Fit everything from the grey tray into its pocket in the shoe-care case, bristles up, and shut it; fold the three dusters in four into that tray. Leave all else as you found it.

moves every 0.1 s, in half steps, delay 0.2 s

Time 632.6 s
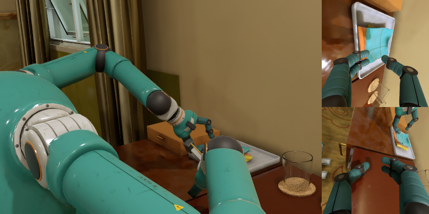C516 R518606449493561579574450545027t500477646i512521647m488522646e509573329 L528610528562569538559428536027t500523645i512479646m488479646e445540556

hold
L499498499
hold
hold
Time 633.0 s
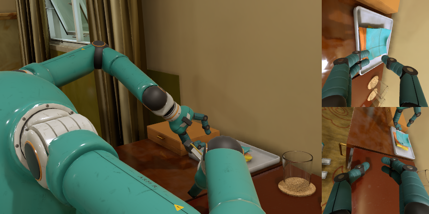C516 R518606449493561579574450545027t500477646i512521647m488522646e509573329 L525606527562569538559428536027t500523645i512479646m488479646e444538557

hold
Rt500496499i500504500m500504500 L500498500t500505500i500495500m500495500
R500498500t500488499i500512500m500512500 L497494500t500513500i500486500m500487500
Rt500480500i500520500m500520500 L492488497t500521500i500479500m500479500
R499496499t500475500i500525500m500525500 L489486494499502499500t500525500i500474500m500474500
R500494497499500501500t500473500i500527500m500527500 L489484494t500526500i500473500m500472500
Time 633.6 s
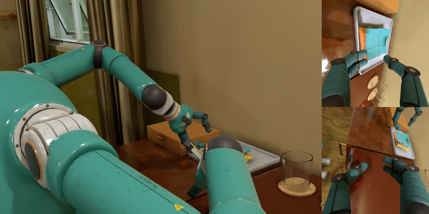C516 R518606449493561579574450545041t500470645i512528647m488528647e509573329 L525605527562569538559428536043t500531645i512471646m488471646e443537557

R500494497t500474500i500528500m500526500 L487480496501502499500t500527500i500476500m500473500
R500494497t500475500i500526500m500526500 L487480496501504499500t500522501i500477500m500477500
R500492497500500503500i500517499 L487480496t500514500i500484500m500484499
R500490497m500509499 L486480494500502500500t500507499i500490499
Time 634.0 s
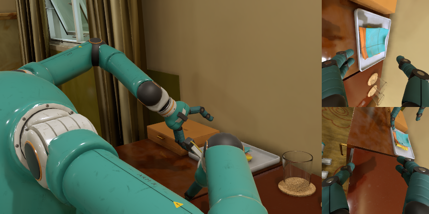C516 R518605448493562578574451545106t500438646i512562648m488561647e509572329 L522601525563568537559427535108t500563646i512439647m488438647e441535558

R500490497499500501500t500497499 L486480494500502500500t500505499
R497490497 L486480494500504500500t500503499i500499500
R500490497499500501500 L487480496501504499500e489480500
R500490497 L487482496
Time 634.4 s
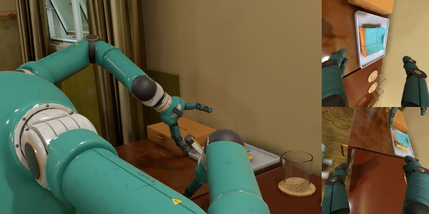C516 R518603448492562578575452546126t500425646i512574647m488574647e509571329 L519597524564568536559427533126t500575646i512426646m488426646e439533559

R500490497500500503500 L487482496499502499500
R500492497 L485484495500504500500
R500488497499500501500 L485480495501504499500
R499490496 L486480497501504499500
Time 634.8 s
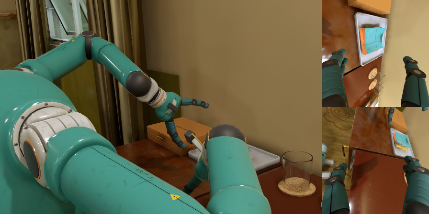C516 R518601447491562578576453546126t500425645i512574647m488574647e509569328 L517594523565568535559426532126t500575645i512426647m488426646e436529559

R500490497499498501500 L484482498500506497500
R500490497 L483482500500506497500
R500490497499500501500 L483484500501506499500
R500492497 L483482500501506499500
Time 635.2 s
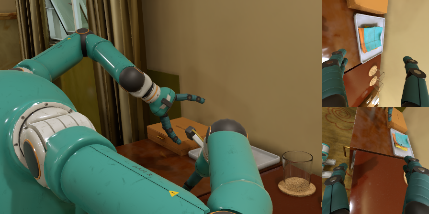C516 R518599446490563577576455547126t500425645i512574647m488574647e509567328 L513589522568566532559425529126t500575645i512426647m488426646e432527560

R500494497 L483482500501506499500
R499494499500500503500 L483484500501506499500
L484486498499506499500
R500498500 L490490498499504499500
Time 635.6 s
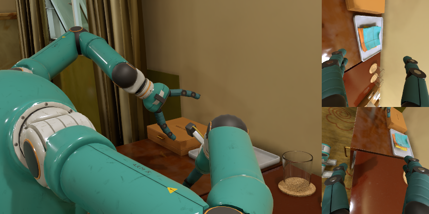C516 R518597446490564577576456547126t500425645i512574647m488574647e509566328 L509585522570565530560424526126t500575645i512426647m488426646e427525562

R501498499 L494494500
L497496500
R500500500
hold
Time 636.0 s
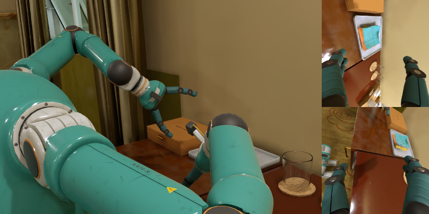C516 R518596445489563577577456547126t500425645i512574647m488574647e509566328 L507583522571565528560424525126t500575645i512426647m488426646e423524563

hold
hold
hold
hold
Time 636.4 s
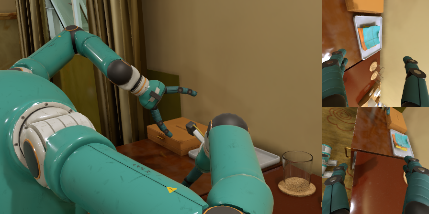C516 R518596446489563577577456547126t500425645i512574647m488574647e509566328 L507583522571565528560424525126t500575645i512426647m488426646e423524563

hold
hold
hold
hold
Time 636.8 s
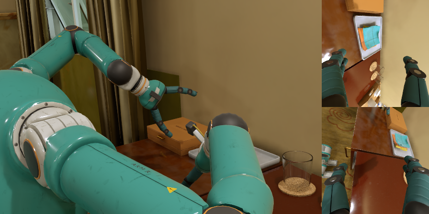C516 R518596446489563577577456547126t500425645i512574647m488574647e509566328 L507583522571565528560424525126t500575645i512426647m488426646e423524563

done
